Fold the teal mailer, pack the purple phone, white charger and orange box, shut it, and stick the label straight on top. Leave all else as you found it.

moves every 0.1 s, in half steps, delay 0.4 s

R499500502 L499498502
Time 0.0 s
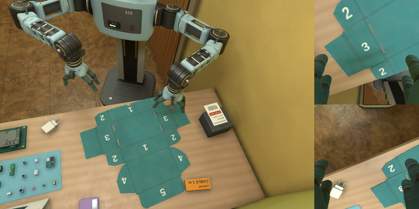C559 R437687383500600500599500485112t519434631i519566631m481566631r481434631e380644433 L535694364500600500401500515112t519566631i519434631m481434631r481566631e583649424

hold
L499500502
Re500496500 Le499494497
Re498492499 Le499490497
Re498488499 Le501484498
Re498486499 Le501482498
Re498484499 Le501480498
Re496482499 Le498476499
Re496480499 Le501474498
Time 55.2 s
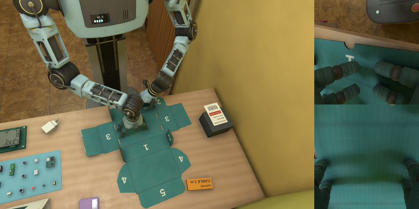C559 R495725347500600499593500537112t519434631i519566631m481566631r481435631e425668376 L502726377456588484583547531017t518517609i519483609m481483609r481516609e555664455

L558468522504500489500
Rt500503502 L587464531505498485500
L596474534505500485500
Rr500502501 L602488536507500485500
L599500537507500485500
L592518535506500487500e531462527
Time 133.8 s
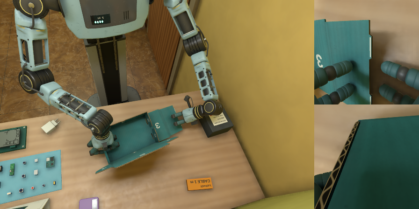C559 R465720319495599486592510538005t519490608i519511606m481513606r481492608e403664367 L546724361439578509571549551035t519525610i519474610m481475610r481525610e560657426

Rt500504497i500495496r500507495
hold
hold
R497506508487500494500 L496504501487498496500m500498501
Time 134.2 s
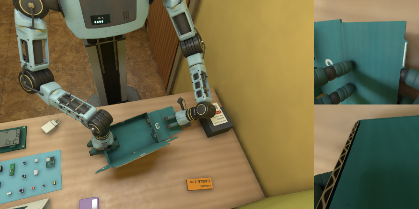C559 R465720318495599486592510538005t519490608i519511606m481513606r481492608e403664367 L538724357439579509571549551035t519525610i519474610m481475610r481525610e557659425

R494514511472500489500 L491506501471498492500
R492520516463500484500 L492504504461498489500m500497501
R492522516460500482500 L494500504458500488500m500499500
R496526513460500482500 L498494506458500488500r500501501
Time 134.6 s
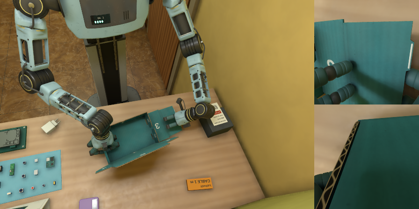C559 R465720318495599485592510538005t519490608i519511606m481513606r481492608e403664367 L537724357439579509571549551035t519525610i519474610m481476609r481525610e557659425

R496526511461500483500 L496486505459500491500
R497518508472502491500 L489460501470500494500
R496510505483504501500 L478432495483500501500
R497504501491506509500 L468418489492500504500
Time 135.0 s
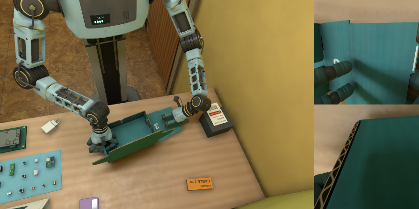C559 R464723320503594465593510536005t519490608i519511606m481513606r481492608e396665373 L536725357444582491574554540035t519525610i519474610m481474610r481525610e558661434

R497502501494506513500 L459420484
R499500502494506513500i500497499r500508494 L448426480
R499500502494506513500 L436432477r500499499
R499500502495506509500 L425442471501500498500
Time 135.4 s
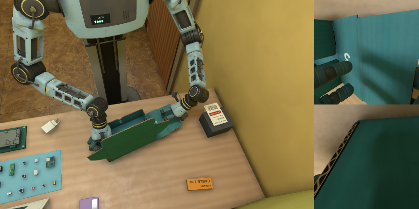C559 R464726321507587451594511533004t519491608i519511605m481512606r481492609e391666379 L534718356447582477575558531035t519526610i519474610m481475610r481526610e559661444

L420452467504500495500
L413468465505500491500
Rr500509493 L411482464506500487500r500499499
L411498464506500483500
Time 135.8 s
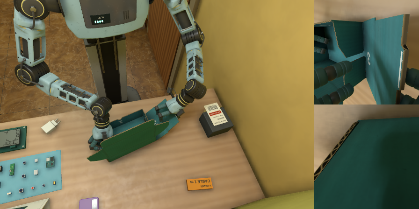C559 R464726321500586449594518530005t519491608i519511604m481512606r481492610e394667379 L527707353446581477575559531035t519526610i519474610m481475610r481526611e560661443

L416510468506500483500
L425520471506500483500
L442522478
L485504499498502506500
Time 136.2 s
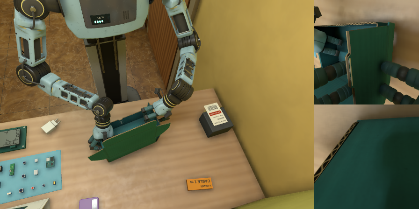C559 R464726321497586448594520528005t519491608i519511604m481512606r481492610e395667379 L513701347450584479577555533035t519526610i519474610m481475610r481526610e555662434

L552480526491502520500
L604470547487502532500e557496589
L626478557484502537500
L631492556485500533500
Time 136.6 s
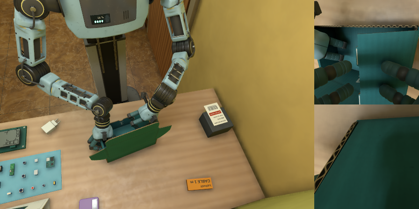C559 R463726321498586448594520528004t519490608i519511605m481512606r481491610e395667379 L501703342459589482582545535036t519526610i519474611m481474610r481525610e549663424

L627502555489500526500
L620508551r500501501
L611512546499500502500
L599526533504500487500
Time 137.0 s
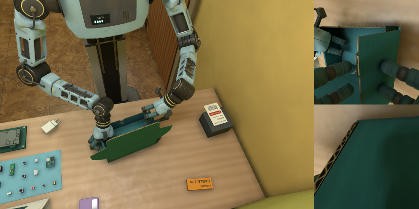C559 R464726321497585448594520528004t519490608i519511605m481512606r481492610e396668379 L513700347446581478575558531035t519525610i519474610m481474610r481525609e555663435

L583540522509500478500
L553562505
L528574492
R498500499499500502500 L508560490501500498500
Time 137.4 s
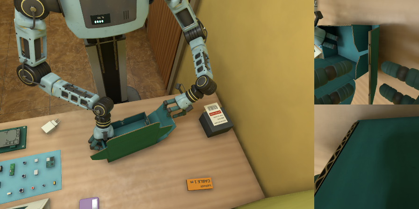C559 R464726321497585448594520528004t519490608i519511605m481512606r481492610e396668379 L536701357438574474568567529035t519525610i519474610m481475610r481526610e563659447

Ri500496498r500508493
hold
hold
hold
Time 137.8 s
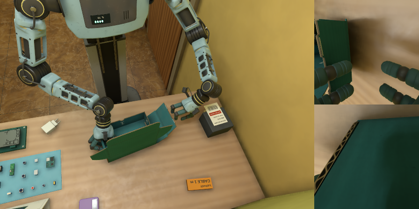C559 R464726321497585448594520528004t519490608i519511605m481512606r481492610e396668379 L545712357444580477574560531035t519525610i519474610m481475610r481526610e564658446

hold
L482504503494496511500
L463508503490494524500
L446498492486494529500
L437486481487496527500
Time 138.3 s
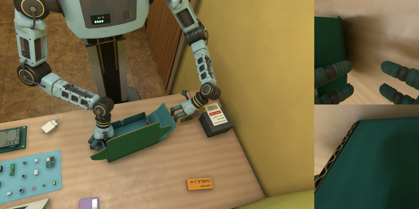C559 R464726321496585448594521528004t519490608i519511605m481512606r481492610e396668379 L545714357444580477574560531035t519525610i519474610m481475610r481526610e563659444

L429476472488498523500
L428474470490500524500
R497500501498500499500 L428478470489500526500
L430484470487500525500
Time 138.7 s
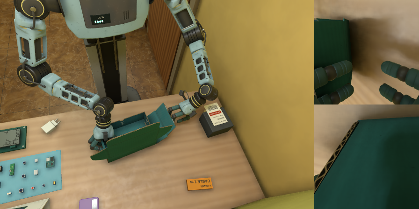C559 R464726321496585448594521528004t519490608i519511605m481512606r481492610e396668379 L540715356437573472566569530035t519525610i519474610m481475610r481526610e561661446

L432490471488500523500
L435496472490500518500
L441500474
L446502478499500502500
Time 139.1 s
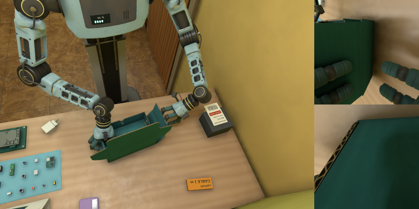C559 R464726321496585448594521528004t519490608i519511605m481512606r481492610e396668379 L528711351428561467555579525035t519525610i519474610m481475610r481526610e556664444

L461504485507500485500
L475506492513500473500
L487506496516500463500i500499501
L491508497518500460500m500499501
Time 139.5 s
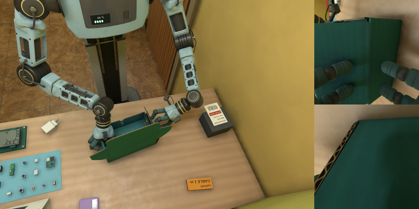C559 R464726321497585448594521528004t519490608i519511605m481512606r481492610e396668379 L517709346421550464546587520035t519525610i519475610m481475610r481526610e550666440

Rt500503498i500495497m500495496r500508494 L492510497518500458500
L494510498518500458500
L494512498518500458500
L496512499518500458500m500499501
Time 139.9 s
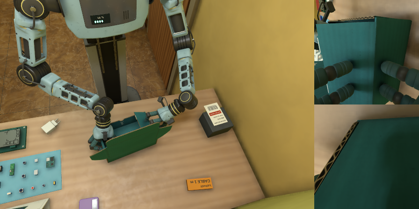C559 R464726321497585448594521528004t519490608i519511605m481512606r481492610e396668379 L512710344426559467553581524034t519525610i519475609m481475609r481526610e550666438

L496512501520500458500i500499501
L497514501520498458500m500499501
L497516501518498458500
L500518500518500458500i500499501
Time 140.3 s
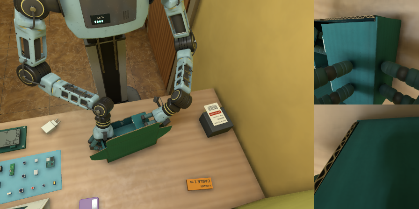C559 R464726321497585448594521528004t519490608i519511604m481512605r481492610e396668379 L512713344445580475573561533034t519525610i519475610m481475610r481526610e551665433

L500520500518500458500
L500524500518500460500
L499530502517500461500
L501536503516500465500
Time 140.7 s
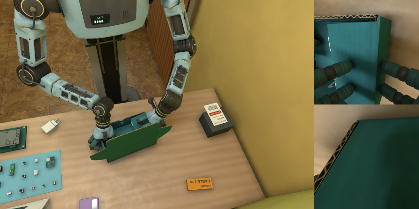C559 R464726321497585448594521528004t519490608i519511604m481512605r481492610e396668379 L512715344466593485584537539035t519525610i519474610m481474610r481526610e550663426

L505536504513500475500
L507534504507500485500
L505522504i500501500
L503512503i500501499
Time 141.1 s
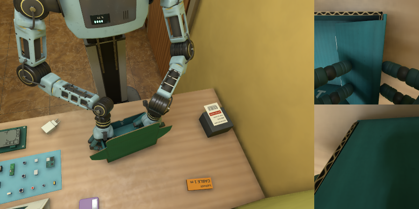C559 R464726321497585448594521528004t519490608i519511604m481512605r481492610e396668379 L512719344486599493590515541035t519525610i519474611m481474610r481526610e546662418

hold
hold
hold
L499500502495500496500t500496499r500496499
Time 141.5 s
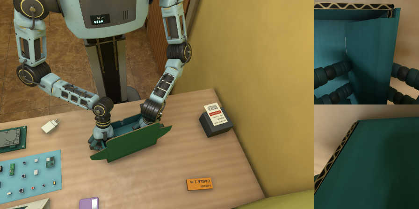C559 R464726321497585448594521527004t519490608i519511604m481512605r481492610e396668379 L513725344500600500591500541036t519525610i519474611m481474610r481526610e543661414

L499502502490500492500
L502502501483500488500t500496499
L506500502478500484500t500500499r500494499
L508500503475500481500t500501500
L508498503473500480500r500495500
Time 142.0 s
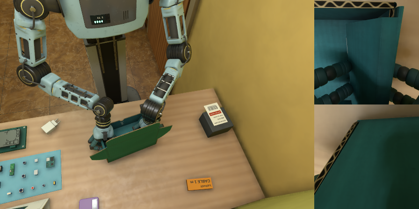C559 R464726321497585448594521527004t519490608i519511604m481512605r481492610e396668379 L513726344501600500591500542034t519525610i519474610m481474611r481525610e542661415

L508496503471500480500t500497499i500505498m500505498r500496498
L508494503471500480500t500491496i500513493m500514493r500490493
L509494503473498480500t500487492i500520487m500521487r500484487
Rr500507495 L509492503475498481500t500489492i500520486m500518488r500484486
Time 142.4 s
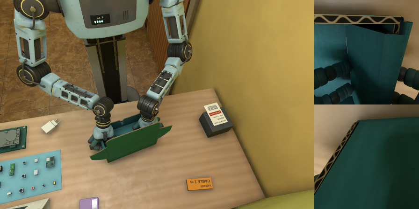C559 R464726321497585448594521527004t519490608i519511604m481512605r481492610e396668379 L514726344509599488591497542032t519523609i519474610m481474611r481520609e544663418

Ri500495497 L507494504480498485500t500492493i500517489m500512492r500485487
L501496503485500489500t500495494i500508496m500506497r500489491
L497498501488500492500t500495495i500504500m500505499r500489492
Rm500495498 L496500501t500490493i500507499m500507497r500484490
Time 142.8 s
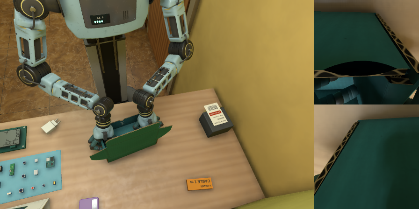C559 R464726321497585448594521527004t519491608i519511604m481512605r481492610e396668379 L516725344520594472590493543021t519516607i519479607m481483606r481516607e546664423

L496498501493502496500t500490493m500508496
Lm500508494r500484488
L496498501t500492494m500509493
Lr500485486
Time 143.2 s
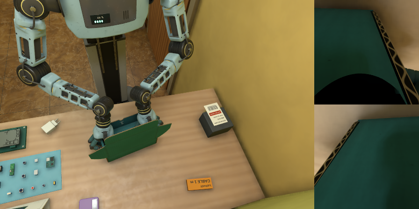C559 R464726321497585448594521527004t519490608i519511604m481512605r481492610e396668379 L517724344528589465589491545005t519512606i519490602m481490603r481511605e546665425

Li500508496r500485485
Lt500492493
L496502501t500494495i500504500m500506496r500488489
L496508501t500496497i500501502m500503498r500491492
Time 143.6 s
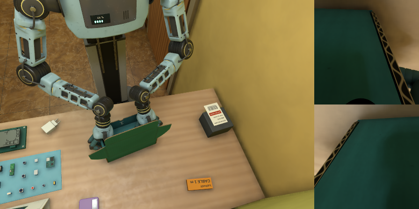C559 R463726321497585448594521527004t519490608i519511604m481512605r481492610e396668379 L517724344529588463588490546003t519509606i519490604m481489605r481509607e546665425

L496514501t500498498i500498504m500501500r500493494
L497518501t500499498i500497503m500499500r500494494
L497520503t500499499m500499500r500495495
Lt500499500i500498501m500498501r500495496
Lt500501501i500501498m500499500r500497499
Lm500499500r500498499
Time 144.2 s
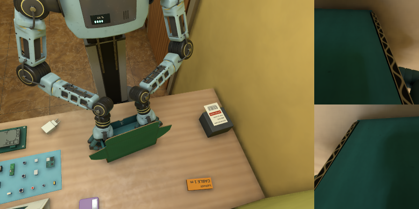C559 R463726320496585448594521527004t519490608i519511604m481512605r481492610e396668379 L517725344529588463589490545005t519510606i519489606m481489606r481509607e546665425

Li500501498m500499500
Lt500500501
Lm500499501r500497499
L500500500500500500500i500499500
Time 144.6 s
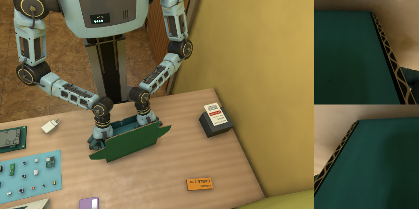C559 R463726321496585448594521528004t519490608i519511604m481512605r481491610e396667379 L517726344528589464589490545008t519511606i519486608m481487606r481510607e545665425

hold
Lt500499499i500499501
Lt500497499i500501501m500501500r500495498
hold
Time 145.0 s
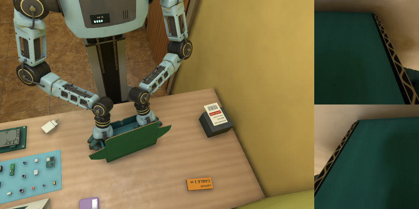C559 R463726321496585448594521528004t519490608i519511604m481512605r481491610e396668379 L516726344528589464589490545009t519512608i519487606m481486606r481511608e545665425

hold
L499500502500500500500
hold
Li500501499
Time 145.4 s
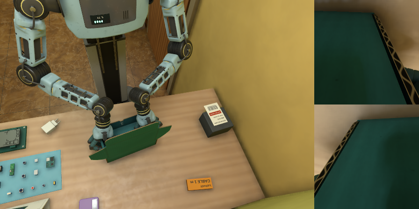C559 R463726320496585448594521528004t519490608i519511604m481512605r481491610e396668379 L516726344528589465588490546009t519512608i519487607m481486607r481511608e545665424

hold
L499498502500500500500
hold
hold
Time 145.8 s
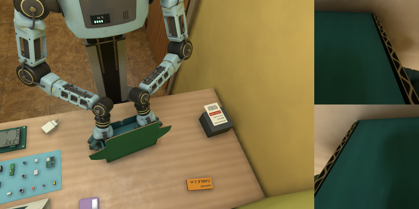C559 R463726320496585448594521527004t519490608i519511604m481512605r481491610e396668379 L517726344529589465588489546008t519511608i519487607m481486607r481510609e545665424

hold
Rt500503499i500496498m500496497 L497506501496502499500t500499499i500501500
R501502503500500500500t500501499i500498499m500498499r500503498 L497512503492504499500r500499499
Rt500499500i500501500m500501500r500499500 L497512503t500501500i500499500m500499500r500501500
Rt500497500i500503500m500503500r500497500 L499510504t500503500i500497500m500497500r500503500
R502490501503498499500t500495499i500505500m500505500r500495499 L499498504t500505500i500494500m500495500r500504500
R501472503505498497500t500487500i500513505m500513504r500483499 L501482504t500513501i500489502m500490503r500514500
R500454506516496497500t500488501i500515506r500485499 L500462506504502506500t500514501m500492502r500515500
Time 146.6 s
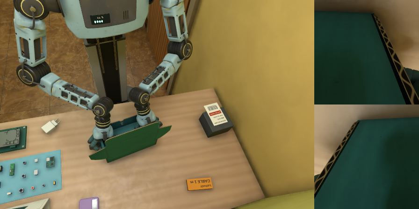C559 R463726320496585448594521527004t519490608i519511604m481512605r481491610e396668379 L517726343529589464588490546008t519511608i519487607m481486607r481511609e545665425

R497444509525492494500i500510505m500507503r500490500 L497444509513504513500t500508501m500494502r500510500
R496440511534488492500t500497501i500503502m500503501 L492434510522504518500t500502500r500503500
R494440511539488490500 L490430511527504522500m500498500
R496440513540490492500 L492430512530504525500
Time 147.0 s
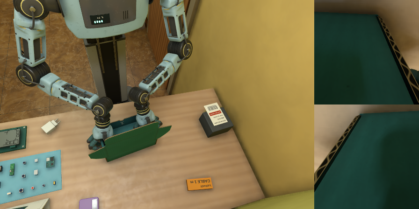C559 R463725321497586449594520529017t519483608i519516605m481517606r481485610e395667378 L516726344528588463589490545020t519518609i519482608m481482608r481517609e545665425

R492438512542492495500 L495432515531504527500m500499500
R478432516542494501500 L504430527534502526500
R466430520540496507500 L511432537533502522500
R469448517529498508500 L509450535525502515500
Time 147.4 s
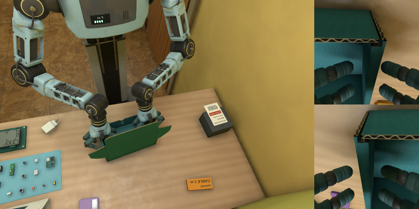C559 R463715323503593465593510536034t519475609i519525610m481524609r481475610e392665375 L515716345520594472590494543033t519525609i519476609m481476609r481525610e548663424

R480470510 L506472521
hold
hold
hold
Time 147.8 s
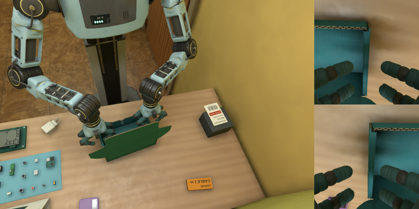C559 R460705325505599487591500541033t519475609i519525610m481525609r481475610e392663370 L515704349505599489591500541033t519525609i519476609m481475609r481525610e550661421

hold
R501500503
hold
L501500503
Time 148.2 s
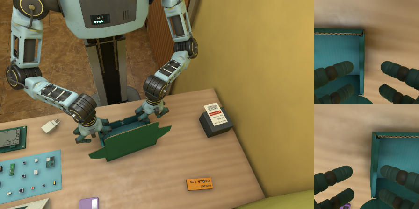C559 R458701326503600494591499541033t519475609i519525610m481525609r481475610e392662369 L516701352502600495592500540033t519525609i519476609m481475609r481525610e551661421

R501500503
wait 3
Lt500502503i500498503m500498503r500501503
Lt500510512i500489512m500489512r500510512
Lt500523519i500474520m500475520r500525520
Lt500531518i500465518m500466518r500534518
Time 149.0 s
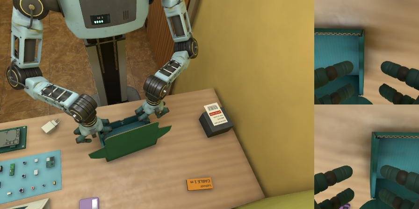C559 R458701327503600494591500541033t519475609i519525610m481525609r481475610e392662369 L516701352502600495592500540033t519525609i519476609m481475609r481525610e551661421

Lt500529510i500470511m500471511r500530511
Li500484504m500484504r500516504
Lt500508500i500491500m500491500r500509500
Li500496500
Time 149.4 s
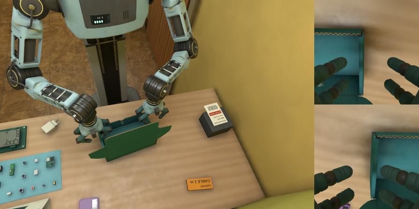C559 R458701327503600494591499541033t519475609i519525610m481525609r481475610e392662369 L516701352502600495592500540066t519542626i519460625m481459625r481541625e551661421

hold
Rt500498503i500502502m500502503r500499502
Rt500489512i500511512m500511512r500490512
Rt500476519i500526520m500526520r500475520
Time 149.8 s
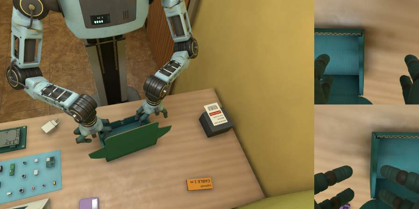C559 R458701327503600494591499541033t519475609i519525610m481525609r481475610e392662369 L516701352502600495592500540112t519566631i519436631m481436631r481564632e551661421

Rt500469518i500535518m500534518r500466518
Rt500471510i500530511m500530511r500470511
Rt500483503i500516504m500516504r500484504
Rt500492499i500508500m500509500r500491500
Rt500498499
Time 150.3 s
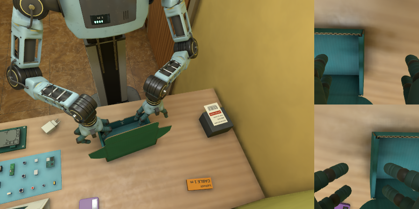C559 R458701327503600494591499541055t519463622i519535621m481535621r481465621e392662369 L516701352502600495592500540112t519566631i519434631m481434631r481566631e551661421

hold
R483492488500502500500m500501500r500500499 L513500513500490500500t500488500i500512500m500512500r500488500
R451482465502508501500t500501500m500499500 L537498529500476500500
R420474442502514501500m500499500 L558498542502462501500t500490499i500511499m500511499r500489499
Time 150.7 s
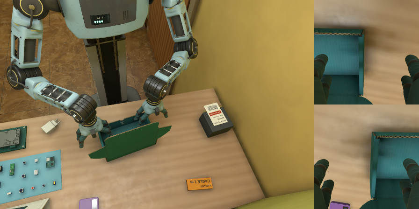C559 R458701327503600494591499541112t519435631i519564632m481564631r481436632e392662369 L516701352502600495592500540112t519566631i519434631m481434631r481566631e551661421

R403474432504518501500 L569498546502456501500t500500499i500502500m500503500r500497500
R400480427504518501500 L575498540501454503500t500493500i500512501m500512501r500488501
R401490425503518503500 L580498527502454501500t500497501i500504501m500505501r500496501
R413500420503518503500 L583498511502454501500t500491501i500513501m500514501r500487501
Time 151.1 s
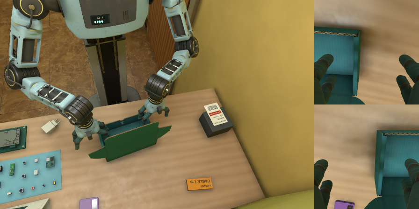C559 R453700323503600495592499539112t519435631i519565631m481565631r481435631e391661368 L519701354502600495588500547095t519555632i519444632m481444631r481556632e552661423

R434508413503518503500 L585498497502454501500t500502500i500497499m500496499r500504499
R463516401501518503500 L587500487500454500500
R496526393501518503500 L588500483500452500500t500504499
R511524409501516503500 L585500478500452500500
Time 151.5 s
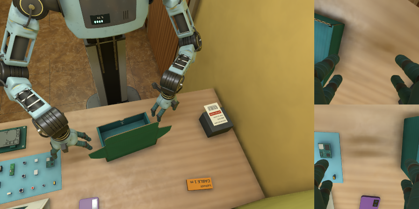C559 R436697310502600497596499529112t519435631i519565631m481565631r481435631e383656366 L532701360502600497572501569083t519550632i519451632m481452632r481548632e557661432

R514514446 L580498470499454502500
L569498458499454502500
R503500497 L560498446500454500500
L551498435500454500500
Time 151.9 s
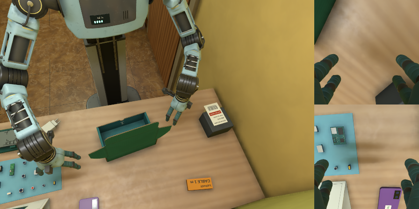C559 R430701293501600500598499518112t519435631i519565631m481565631r481435631e387653359 L547701358502600498550500586086t519552631i519449631m481449631r481551631e559660433

L547498427500454500500
L543498422500454500500
L539498420500452500500
L530498434500462500500
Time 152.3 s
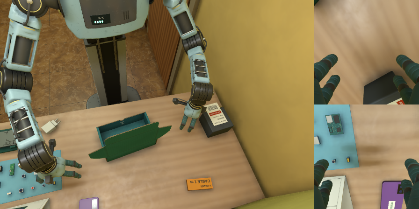C559 R432702289500600500599500515112t519435631i519565631m481565631r481435631e393652355 L559701350501600499525501597087t519552631i519449631m481448631r481552631e560658428

L517496461498476499500
hold
L501498498
hold
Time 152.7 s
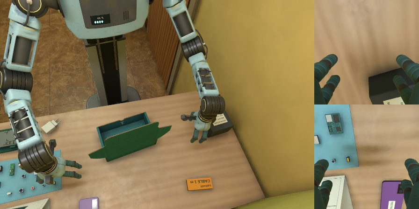C559 R432702288500600500599500516112t519435631i519565631m481565631r481435631e393652355 L566701337500600501497499600087t519552631i519449631m481448631r481552631e557654415

hold
hold
hold
hold
